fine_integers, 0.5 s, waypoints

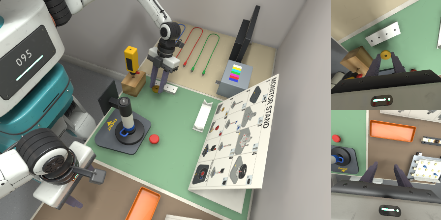R 380 -200 178, 0 0 -100, -8 -100 0, 62. L 390 308 59, -10 -28 -95, 94 -34 0, 38. Base. Camera 607 -271 770, -16 55 -82, 94 33 4
38005,-19958,17797,31390,-1200,74,6168,39033,30823,5945,24090,16904,-3616,3826,0,0,0

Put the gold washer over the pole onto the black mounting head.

38014,-19957,17805,31393,-1198,74,6167,41708,21064,19988,24951,15796,-3794,2829,-4,-1,0
